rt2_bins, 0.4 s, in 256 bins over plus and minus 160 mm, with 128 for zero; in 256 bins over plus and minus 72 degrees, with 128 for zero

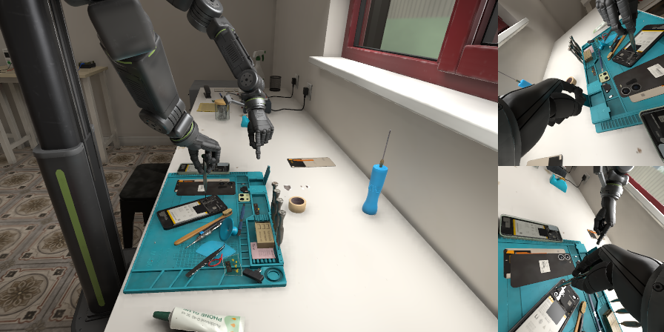R 253 -234 852, 2 4 -100, 86 50 4, 2, tips 13 31 105, 20 46 105, 5 47 106, -8 34 52, -18 34 47. L 421 -119 842, -6 0 -100, -13 99 1, 0, tips 28 -65 79, 24 -89 104, 5 -33 54, -8 -32 49, -18 -31 46. Base. Camera 189 -866 1180, 25 86 -45, 96 -26 2

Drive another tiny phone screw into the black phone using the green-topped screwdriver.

0 127 129 128 127 128 97 255 128 128 128 128 128 128 128 128 128 128 128 128 128 128 128 128 128 128 128 128 128 255 128 128 128 128 128 128 128 128 128 128 128 128 128 128 128 128 128 128
